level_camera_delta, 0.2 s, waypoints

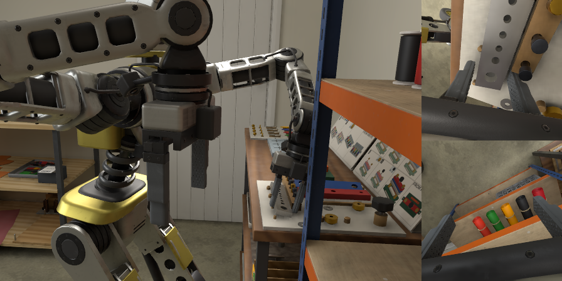R -33 178 432, 0 100 0, 33 0 94, 110. L 189 368 839, -23 97 -9, 97 23 -8, 47. Base. Camera 399, 0 24 97, 100 -2 0

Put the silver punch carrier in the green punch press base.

L500500500500500500462 B500500500
